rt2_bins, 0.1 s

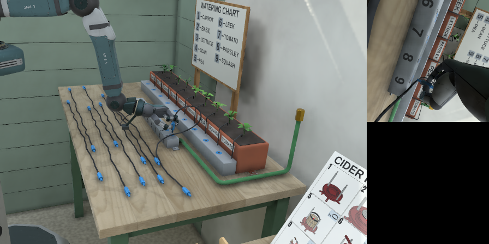R 384 -572 896, -10 -92 -37, 98 -15 10, 2, tips 19 34 106, 19 57 107, 6 44 63. Base. Camera -662 -1162 1427, 81 43 -39, 49 -87 6

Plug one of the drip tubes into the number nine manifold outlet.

0 127 128 125 128 128 128 255 128 128 128 128 128 128 128 128 128 128 128 128
